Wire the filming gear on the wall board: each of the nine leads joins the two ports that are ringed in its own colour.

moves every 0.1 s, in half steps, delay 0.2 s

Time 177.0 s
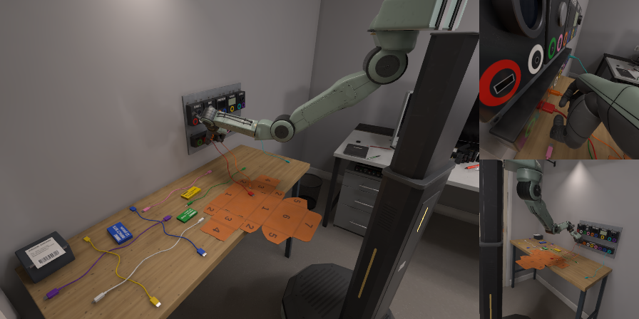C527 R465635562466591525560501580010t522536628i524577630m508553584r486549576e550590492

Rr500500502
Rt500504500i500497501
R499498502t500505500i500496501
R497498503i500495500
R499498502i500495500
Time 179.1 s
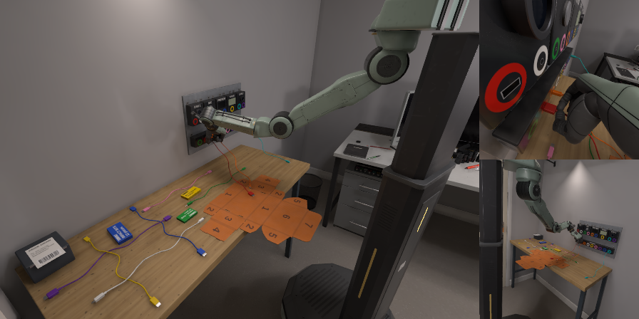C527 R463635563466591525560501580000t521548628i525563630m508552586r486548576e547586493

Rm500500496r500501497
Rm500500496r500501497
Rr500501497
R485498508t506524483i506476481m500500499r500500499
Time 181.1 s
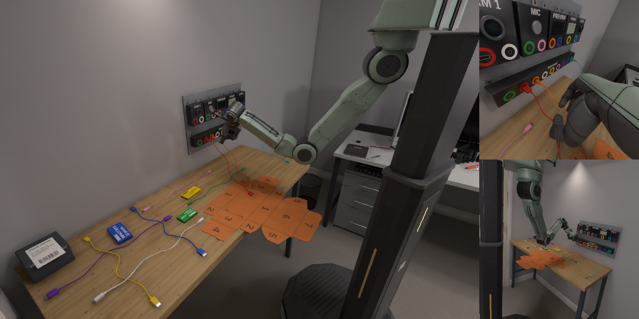C527 R484627538462592510526501597009t522536628i523577631m508553589r486548580e576614479

R456546419499466489500
R455548424498466490500
R452548427499466492500
R448548429499468492500
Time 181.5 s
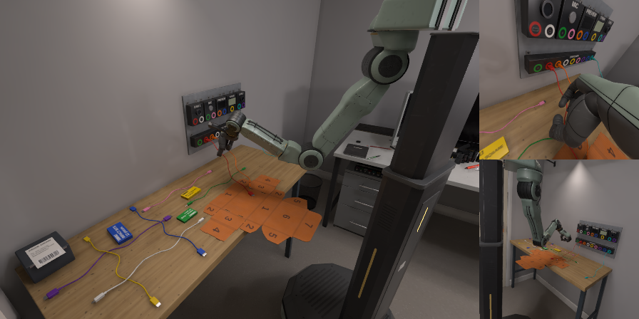C527 R475636519469595500500500600009t522536628i524577631m508553589r486548580e576614473

R447552430499468492500
R444554433501468493500
R442554436501468493500
R442556439502468494500
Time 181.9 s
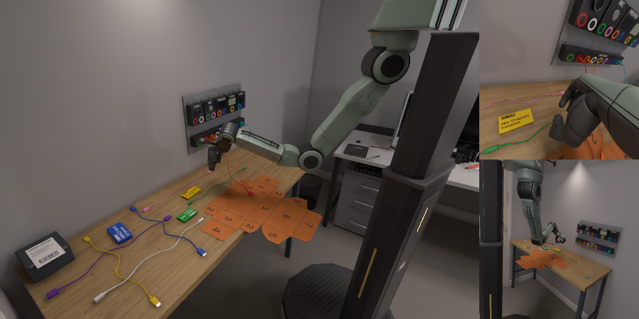C527 R464648503477597494475500597009t522536628i524577631m508553589r486548580e572612469

R442556442502470494500
R451550450501468496500
R467540468500464500500
R483532486500462503500
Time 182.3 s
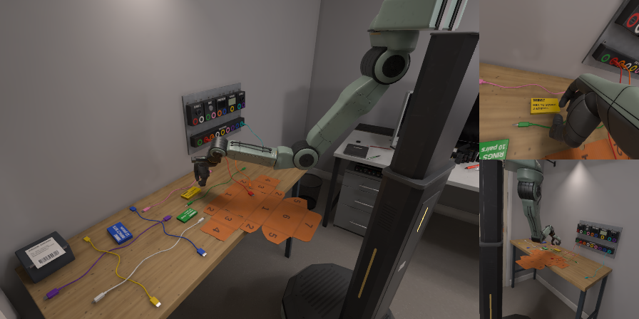C527 R452660489485598491453501588009t522536628i524577631m508553589r486548580e565608467

R497526497497464503500
R500522503497464503500
R499520504497464503500
R499520504497468503500
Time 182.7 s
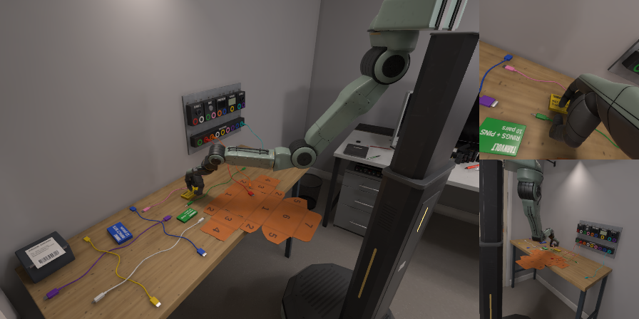C527 R449667485488598487430501571009t522536628i524577631m508553589r486548580e567609469

R499518504497472503500
R500512503497480503500
hold
hold
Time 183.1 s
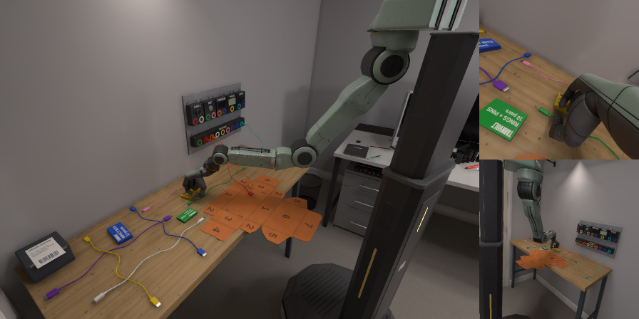C527 R449671485490598483415500553009t522536628i524577631m508553589r486548580e568610473

hold
R491506486
R483514474
R482520471500502500500
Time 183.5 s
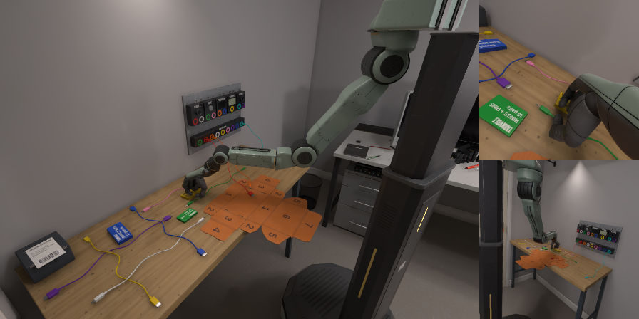C527 R449672485489598482414500551009t522536628i524577631m508553589r486548580e567609472

R487524475
R493524486
R498522496
R500512500500500500500
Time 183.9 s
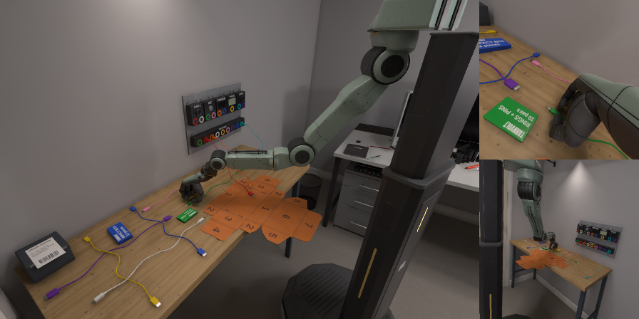C527 R445677479489598482415500552009t522536628i524577631m508553589r486548580e564607470

hold
hold
Ri500498500
R500502500t500503500i501495500
hold
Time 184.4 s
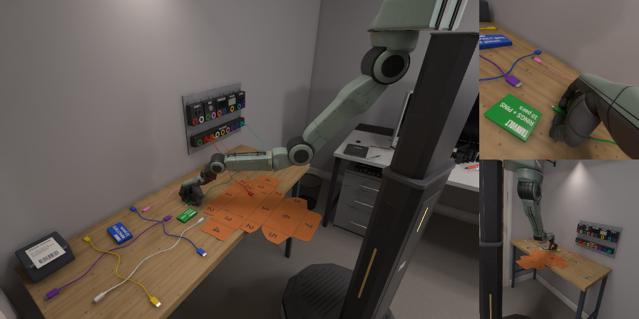C527 R445679479490598482415500552009t522536628i524576630m508553589r486548580e563606470

Rt500503500i501495500
Rt500502500i500495500
Rt500502500i500495500
Rt499503500i500495500
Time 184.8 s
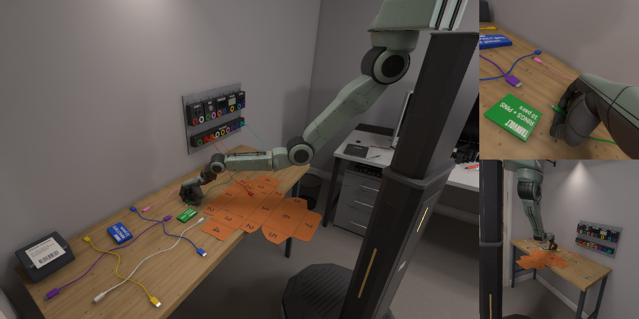C527 R445679479489598482415500552003t523539628i525571630m508553589r486548580e563606470

Rt500501499i501498499
Rt501508496i502492495m500500497r500500497
Rt502514492i503487491m500500496r500500496
R500498500t502516492i503485491
